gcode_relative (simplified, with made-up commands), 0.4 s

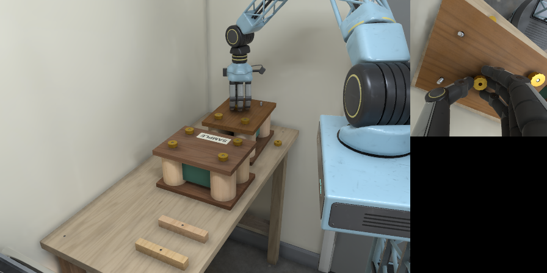R 457 -584 174, -1 3 -100, -25 97 3, 24, tips 0 -21 175, 30 14 176, 0 26 179, -30 13 176. Base. Camera 245 782 754, 22 -86 -47, -97 -24 -3

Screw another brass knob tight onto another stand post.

G91 G1 X3.1 Y-5.7 Z11.5 A0.0 B0.0 C0.0 S8.9
M100 (thumb) 0.0 2.3 -0.3
M100 (index) 0.0 -1.4 -0.1
M100 (middle) 0.0 -1.4 -0.2
M100 (ring) 0.0 -1.1 -0.1
